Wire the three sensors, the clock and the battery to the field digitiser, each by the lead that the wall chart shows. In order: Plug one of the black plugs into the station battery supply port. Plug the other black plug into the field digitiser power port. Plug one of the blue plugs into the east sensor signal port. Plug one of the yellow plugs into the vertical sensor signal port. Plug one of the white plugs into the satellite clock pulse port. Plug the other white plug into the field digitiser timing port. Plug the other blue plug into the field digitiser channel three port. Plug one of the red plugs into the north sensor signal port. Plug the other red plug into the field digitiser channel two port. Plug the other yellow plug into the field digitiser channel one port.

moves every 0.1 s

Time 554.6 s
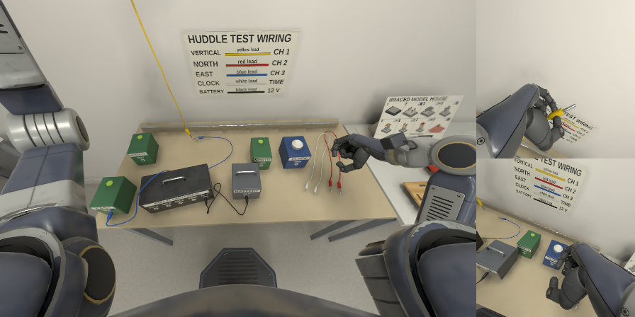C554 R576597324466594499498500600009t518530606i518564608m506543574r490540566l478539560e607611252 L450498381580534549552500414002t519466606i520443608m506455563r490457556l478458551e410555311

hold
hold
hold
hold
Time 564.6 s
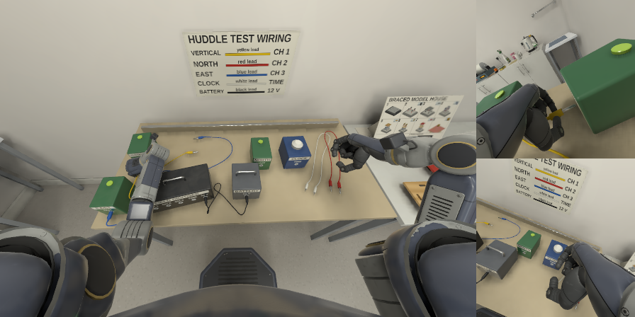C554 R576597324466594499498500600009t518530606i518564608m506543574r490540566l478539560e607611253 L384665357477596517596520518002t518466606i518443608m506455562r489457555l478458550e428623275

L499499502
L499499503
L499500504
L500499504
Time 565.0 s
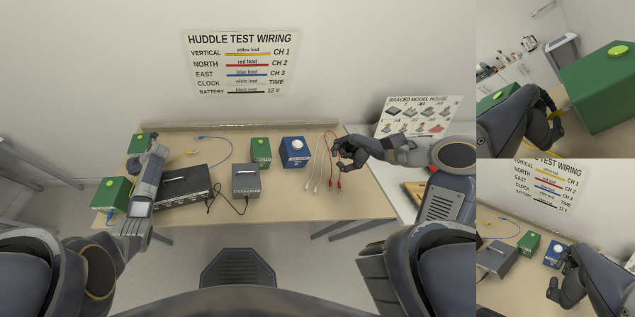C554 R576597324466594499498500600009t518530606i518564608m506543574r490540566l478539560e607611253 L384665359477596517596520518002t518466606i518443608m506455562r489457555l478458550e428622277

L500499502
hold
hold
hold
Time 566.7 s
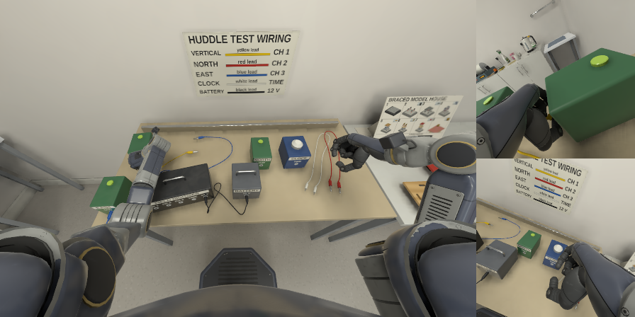C554 R576597324466594500498500600009t518530606i518564608m506543574r490540566l478539560e607611253 L383665367477596516596520519001t516465605i518443608m506455563r489457555l477458550e427617286

hold
L500499500
L500500496
L500500496
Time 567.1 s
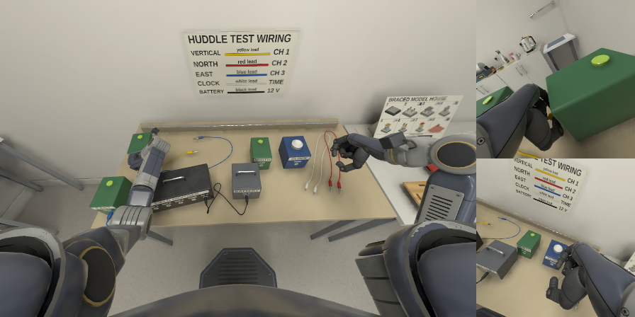C554 R576597324466594499498500600009t518530606i518564608m506543574r490540566l478539560e607611253 L383665366477596517596520518001t518465605i518443608m506455563r489457555l477458550e427618283

hold
hold
L500500499t502487493i503513492
L500500500t500495498i501505498
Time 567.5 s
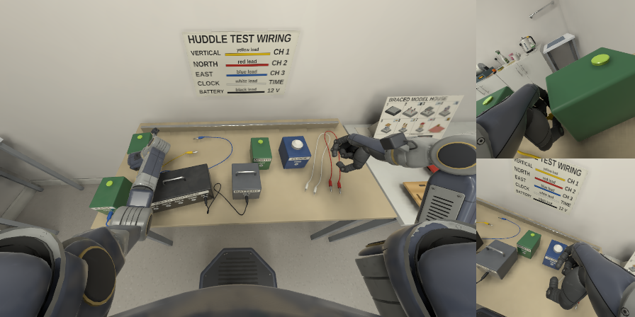C554 R576597324466594499498500600009t518530606i518564608m506543574r490540566l478539560e607611252 L383665366477596517596520518001t518465606i518443608m506455563r489457555l477458550e427618283

Lt500501500i500499500
L500500500t500502500i500498500
Lt500503500i500497500
L500499499t500504500i499497500
L501493499t500505501i499495500m500501505r500502504l501501504
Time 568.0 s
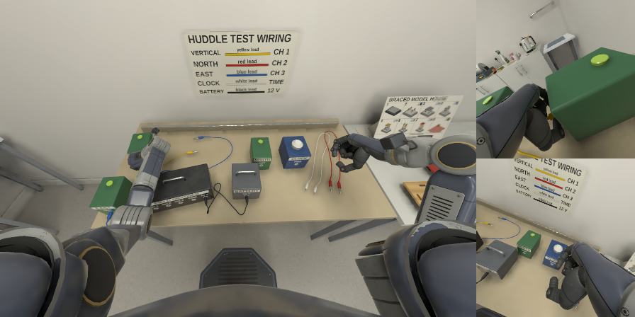C554 R576597324466594499498500600009t518530606i518564608m506543574r490540566l478539560e607611252 L383665366477596517596520518007t518469606i518439608m506455563r489457555l477458550e427618283

L502487499t500502500m500502507r500501503l501501503
L502484498501500499500m500502507r501502507l501502506
L502482496502500498500t500499500m500500506r500501503l500501502
L501476492505501497500m500500505r501503504l501502503
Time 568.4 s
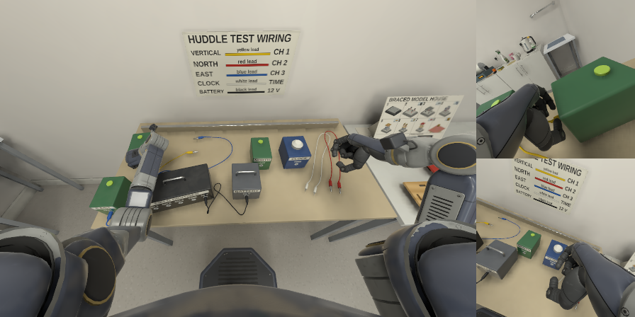C554 R576597324466594499498500600009t518530606i518564608m506543574r490540566l478539560e607611252 L384659366478596518596519518010t518471606i517435608m506457570r490459561l478460555e427619282

L500468488507501496500i500501500r500501503l501501503
L500461484509501494500r500501503e497507483
L500456482511501493500e497506484
L500459483510501494500r500500502l500499501e498504488
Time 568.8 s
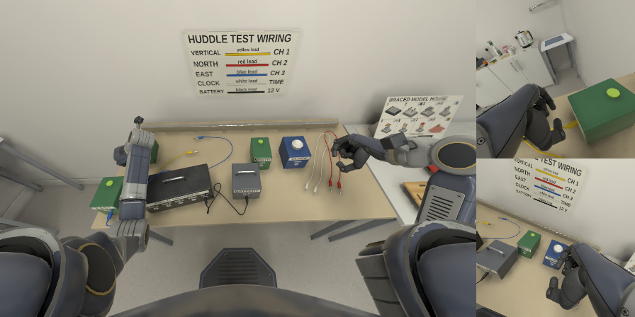C554 R576597324466594499498500600009t518530606i518564608m506543574r490540566l478539560e607611252 L385644361485594530598510518009t518471606i518436608m506457574r490460564l479462558e426622274

L501465486508501495500r500499501l500499501
L501475491506500496500r500499501
L500484494504499497500
L499492497502500499500
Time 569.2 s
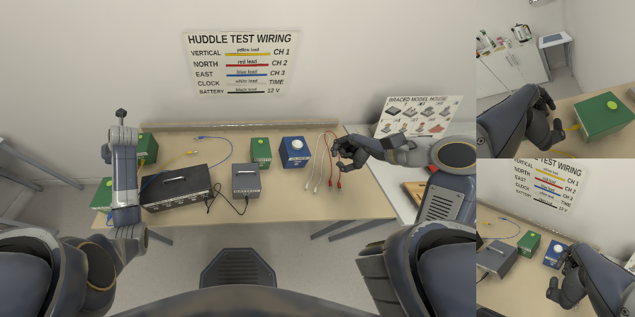C554 R576597324466594499498500600009t518530606i518564608m506543574r490540566l478539560e607611253 L385630356492591541598500519009t518470606i518436608m506457574r490460566l478461559e426623272

hold
hold
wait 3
Rt500497505i499503505m500500504
Rt500486514i499516515m499505523
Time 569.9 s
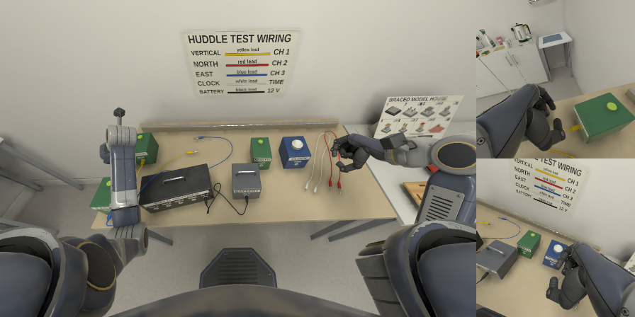C554 R576597324466594499498500600010t518529607i518565609m506543575r490540566l478539560e607611253 L385629356492591542598500518009t518470606i518436608m506457574r490460566l478461560e426623272

Rt500472518i501530517m498528544
Rt500467513i503535510m499552545
Rt498473504i505524502m501552527
Ri506511498m502537507
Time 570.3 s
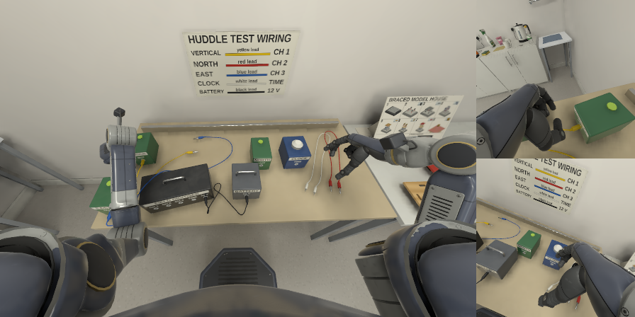C554 R576597324466594499498500600085t517495625i520603625m505588626r490540566l478539560e607611253 L385629356492591542598500518009t518470606i518436608m506457574r490460566l478461560e426623272

Rt498493498i504503499m502518500
hold
hold
hold
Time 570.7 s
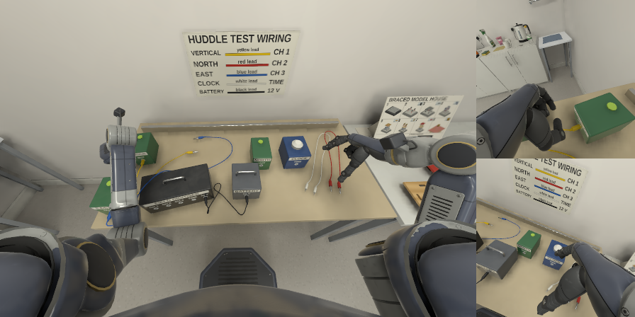C554 R576597324466594499498500600096t515488623i523602625m507606626r490540566l478539560e607611253 L385629356492591542598500518009t518470606i518436608m506457574r490460566l478461560e426623272

R495503504500504499500 L503497496500504500500
R490507510500509498500 L507493492499509500500
R484512516500515497500 L511490488499514500500
R479517522499520495500 L515487485499519500500
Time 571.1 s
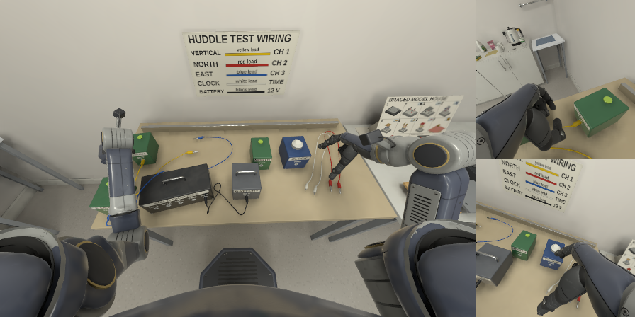C554 R572600329468595503511500599096t515488623i523602625m507606626r490540566l478539560e605612255 L388626353497591541600500506009t518470606i518436608m506457574r490460566l478461560e427624269

R475520527498525494500 L518484483499524500500
R472521531498528494500 L520483481499527500500
R470522533498528494500 L522482480499528500500
R470523534498528494500 L522482480499528500500
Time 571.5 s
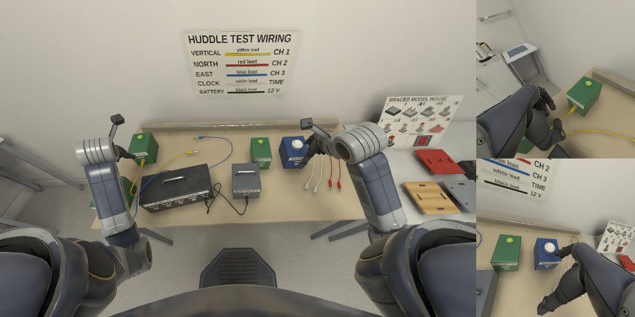C554 R560610343480597510549501587096t515488623i523602625m507606626r490540566l478539560e601611274 L398619345513592538594500467009t518470606i518436608m506457574r490460566l478461560e430627262

R471523534497529494500e474488557 L521482481499528500500
R470523534496528495500e470484556 L521482481498528500500
R470522532496526496500e479465558 L521482481498526501500
R473521530496525496500e485449557 L520483482499525501500
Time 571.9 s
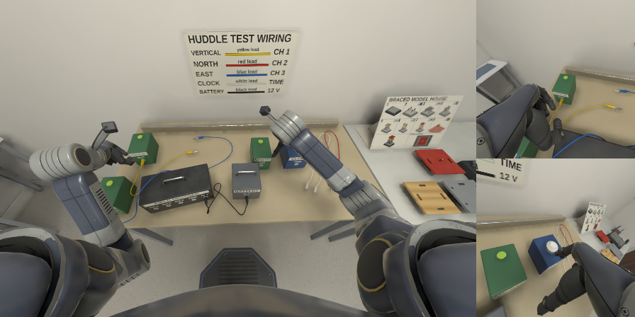C554 R548621358492599510581501559096t515488623i523602625m507606626r490540566l478539560e590602299 L408611337526593527572500431009t518470606i518436608m506457574r490460566l478461560e428627260

R478519530496526497500e473454549 L520483482499525500500
R477519530496526498500e457469538 L520483482499525500500e482493503
R476518529496524499500e448481528 L520483482499526500500
R479516526496522500500 L521482481499527501500e477489504
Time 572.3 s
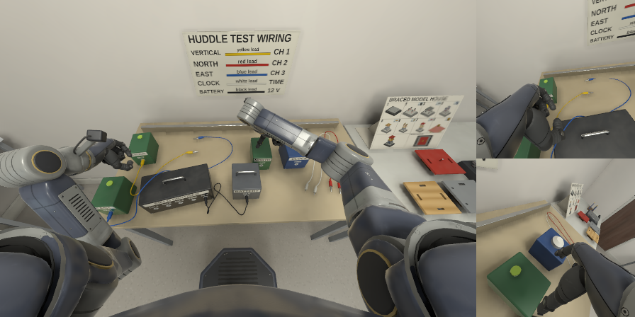C554 R537630371499600504597500524096t515488623i523602625m507606626r490540566l478539560e573587316 L418604328533593515541500409009t518470606i518436608m506457574r490460566l478461560e422624261

R484514520496518500500 L521483482499525501500e472487500
R490510513498512500500 L518485484499522500500e472486496
R496505507499506500500 L514488487499517500500e477487495
R500501502500502500500 L511491491500512500500e484490497
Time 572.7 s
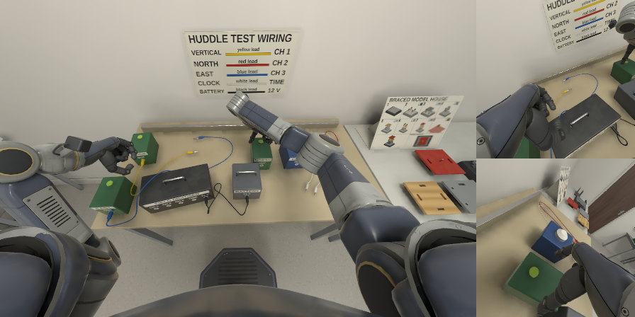C554 R532634378500600500600500504096t515488623i523602625m507606626r490540566l478539560e557583320 L426598321534594503508500400009t518470606i518436608m506457574r490460566l478461560e411618259

R501500499 L507495495500507499500e491494499
L503498498
hold
hold
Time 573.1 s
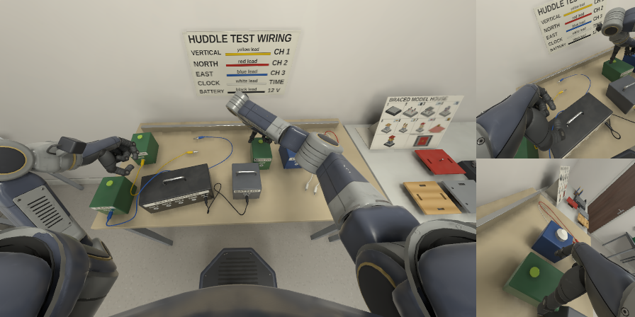C554 R531634378500600500600500503096t515488623i523602625m507606626r490540566l478539560e557583320 L427596320535594501502500400009t518470606i518436608m506457574r490460566l478461560e409617259

hold
hold
R503499499 L502499499
hold
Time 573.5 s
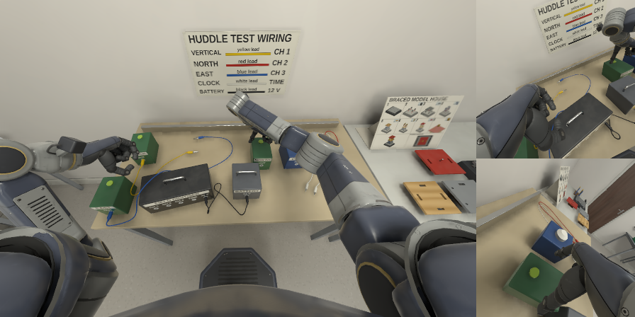C554 R532634378500600500600500503096t515488623i523602625m507606626r490540566l478539560e557583320 L427596320535594501502500400009t518470606i518436608m506457574r490460566l478461560e409617259

R502500499
hold
hold
R501507498 L501499499
R501514498
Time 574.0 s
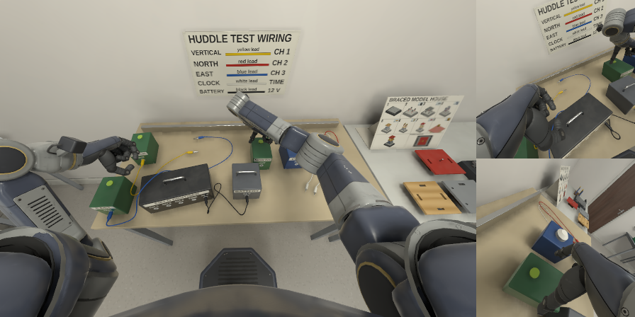C554 R532636378500600500600500503096t515488623i523602625m507606626r490540566l478539560e557584320 L427596320535594501502500400009t518470606i518436608m506457574r490460566l478461560e409617259

R500517498
R500518498500499501500
R501519498
R501518499500500500500
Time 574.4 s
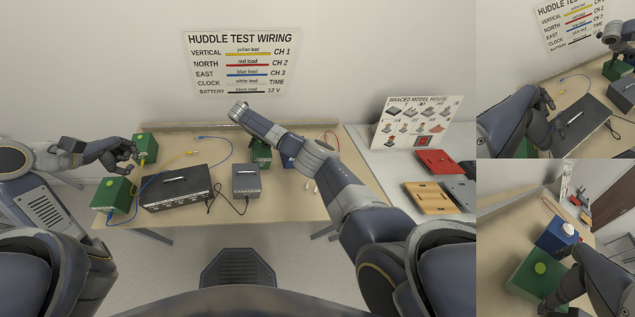C554 R532644378500600500600500504096t515488623i523602625m507606626r490540566l478539560e556587318 L427596320535594501502500400009t518470606i518436608m506457574r490460566l478461560e409617259

R501516499
R501513499
R501507499i500504499
hold
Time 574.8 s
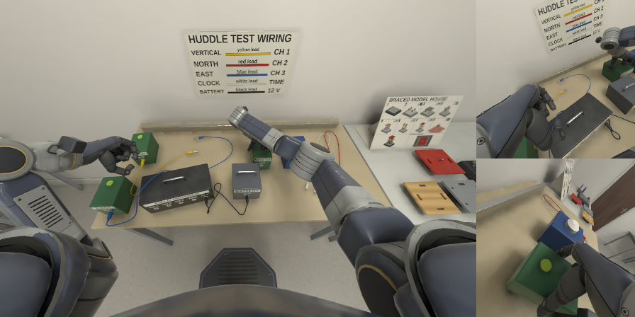C554 R532649378500600500600500504096t515486622i523605625m507606626r490540566l478539560e554589318 L427596321535594501502500400009t518470606i518436608m506457574r490460566l478461560e409617259

hold
Rt500503501
Ri500493501m500496500 L502499499
Rt500502501i500492502
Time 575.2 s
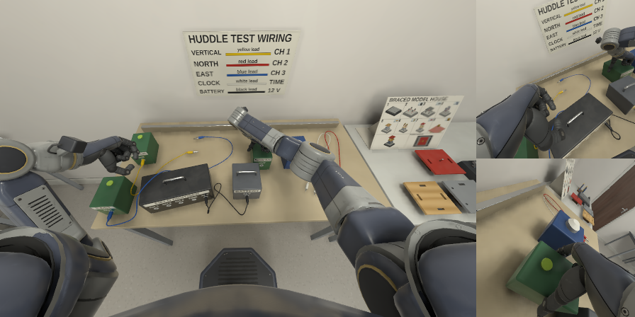C554 R532650378500600500600500504096t515486622i523606624m507606626r490540566l478539560e554589317 L427596321535594501502500400009t518470606i518436608m506457574r490460566l478461560e409617259

Ri500492501m500496500
Ri500499500m500496500
Rm500496500
Rm500496500
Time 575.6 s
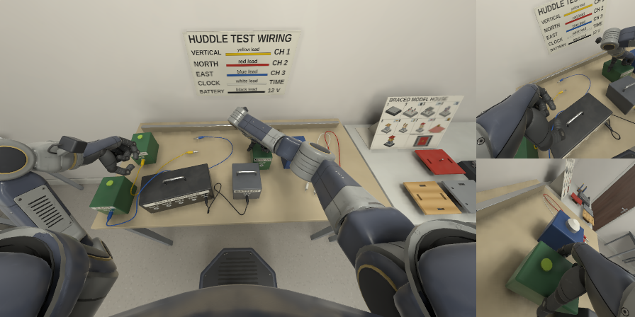C554 R532650378500600500600500504096t515485622i523600625m507599626r490540566l478539560e554589317 L427596321535594501502500400009t518470606i518436608m506457574r490460566l478461560e409617259

Rm500496499
Rm500496500
Rm500495500
Rm500499500
R501499499t500516504i500493501m500494500r500500499l501500499
R501496499t500530505i500486502m500488499r500500497l501500497
R501492499t501540505i499481502m499481499
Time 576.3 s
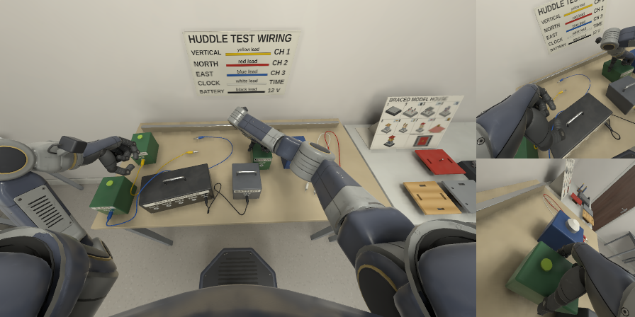C554 R532649378500600500600500504091t515490624i524596626m507595625r490540565l479539559e554589317 L427596320535594501502500400009t518470606i518436608m506457574r490460566l478461560e409617259

R502489499m499480498r500500497l501500497
R502486499t500537503i499479501m499476497r500500497l501500497
R502483499i499479500
R502483499t501537502i499480500m500479497r500500497l500500498
